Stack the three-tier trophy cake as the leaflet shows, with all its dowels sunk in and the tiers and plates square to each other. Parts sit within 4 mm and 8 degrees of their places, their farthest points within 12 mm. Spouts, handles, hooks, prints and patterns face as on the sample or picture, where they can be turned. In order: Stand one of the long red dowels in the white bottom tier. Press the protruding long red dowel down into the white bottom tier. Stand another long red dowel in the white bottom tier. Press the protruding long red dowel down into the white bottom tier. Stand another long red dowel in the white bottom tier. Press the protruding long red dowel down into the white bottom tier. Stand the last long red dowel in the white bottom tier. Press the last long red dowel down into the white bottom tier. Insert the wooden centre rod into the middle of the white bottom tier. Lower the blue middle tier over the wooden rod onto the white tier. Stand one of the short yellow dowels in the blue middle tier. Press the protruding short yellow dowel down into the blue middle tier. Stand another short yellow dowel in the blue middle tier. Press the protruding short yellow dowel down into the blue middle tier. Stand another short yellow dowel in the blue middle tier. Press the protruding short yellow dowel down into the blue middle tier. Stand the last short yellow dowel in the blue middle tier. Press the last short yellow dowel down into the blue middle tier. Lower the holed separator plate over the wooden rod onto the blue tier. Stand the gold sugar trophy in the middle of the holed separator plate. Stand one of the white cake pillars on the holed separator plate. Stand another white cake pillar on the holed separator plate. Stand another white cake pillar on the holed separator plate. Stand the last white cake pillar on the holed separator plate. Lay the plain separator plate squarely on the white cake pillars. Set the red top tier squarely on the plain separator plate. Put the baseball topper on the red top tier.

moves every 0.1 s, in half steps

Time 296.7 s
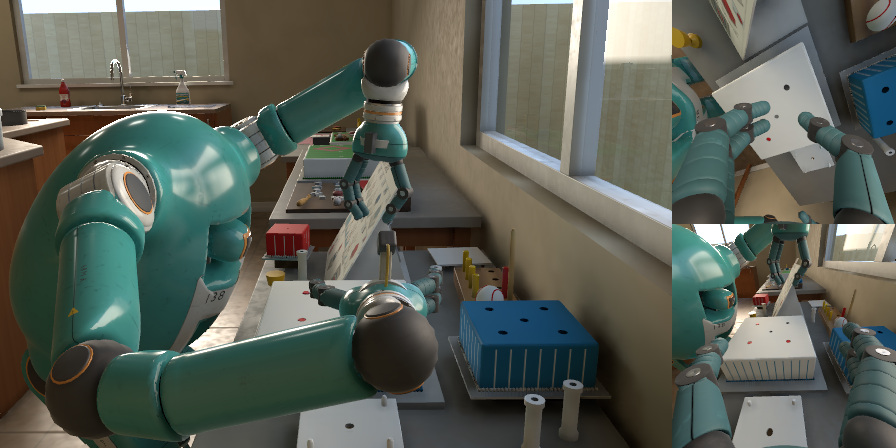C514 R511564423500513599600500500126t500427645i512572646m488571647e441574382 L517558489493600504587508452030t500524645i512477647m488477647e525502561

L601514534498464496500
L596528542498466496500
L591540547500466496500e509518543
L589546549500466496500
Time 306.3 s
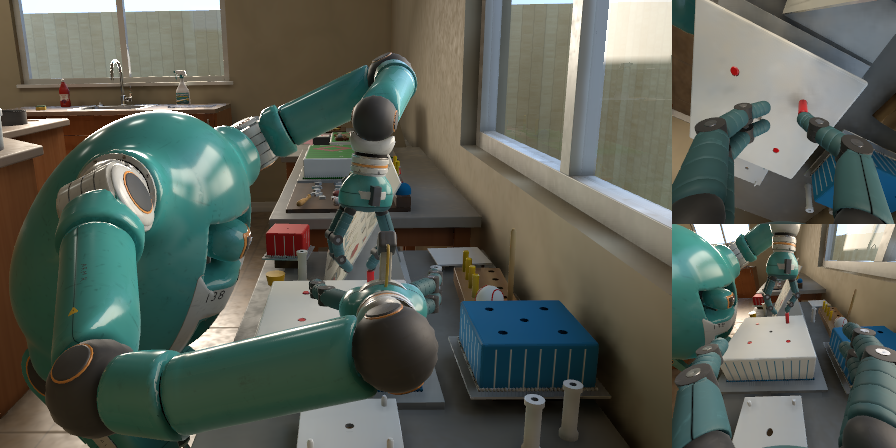C514 R511564423500513599600500500126t500427645i512572646m488571647e441574382 L507579488489599496594512533029t500523645i512477646m488477646e527506563

L500540500
L500542502
L500538502t500502501
L498532500
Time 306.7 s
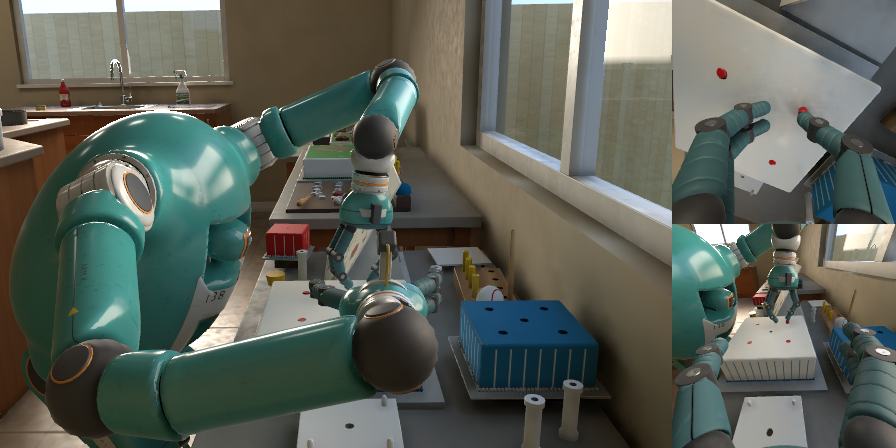C514 R511564423500513599600500500126t500427645i512572646m488571647e441574382 L507586488489599496594512533029t500523645i512477646m488477646e528509562

L498526500
L500522500
Lt500502501
hold
Lt500503502
hold
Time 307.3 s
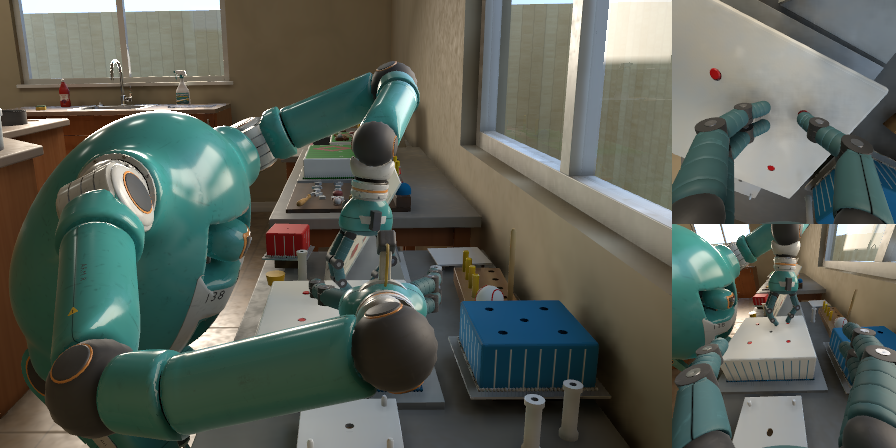C514 R511564423500514599600500500126t500427645i512572646m488571647e441574382 L507588487490599496594511533029t500523645i512477646m488477646e529510561

hold
L498498502t500504502
L498482502
L496460500
L484444500498504500500t500499499
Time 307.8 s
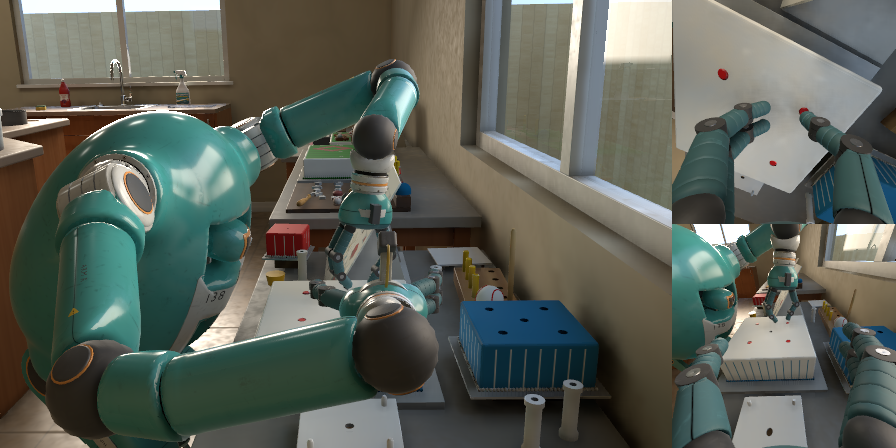C514 R511564423500513599600500500126t500427645i512572646m488571647e441574382 L507584488489599496593512533032t500527647i512477646m488477646e528508562

L453456504500520500500
L425474507500538500500t500498498
L408490509500546500500t500499499
L404502509500544500500
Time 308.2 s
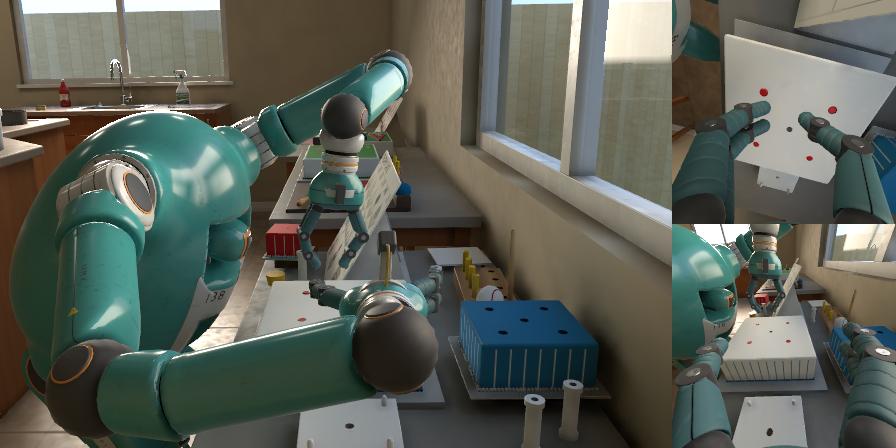C514 R511564423500513599600500500126t500427645i512572646m488571647e441574382 L492577489489599498599511510030t500525645i512477646m488477646e526504559

L421520506500536500500e491494459
L447532504502524500500
L473534503502512502500
L490528501500504502500
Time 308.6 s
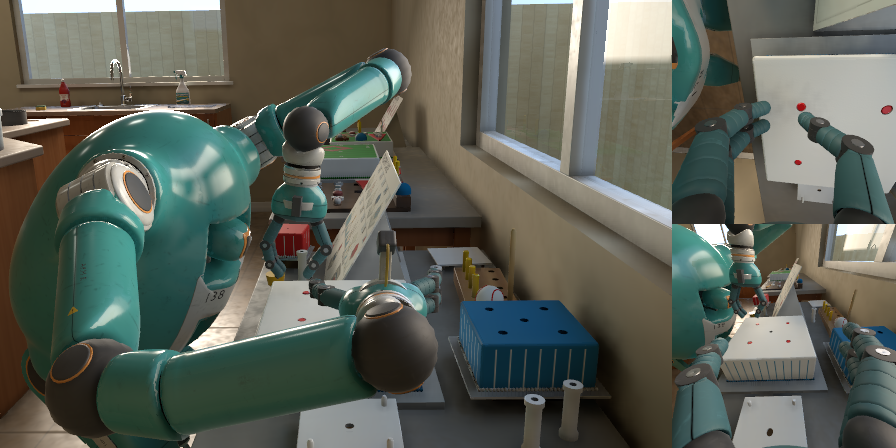C514 R511564423500513599600500500126t500427645i512572646m488571647e441574382 L480583490489599501599511491030t500525645i512477646m488477646e525505552

L498516500
hold
hold
hold
L500504500
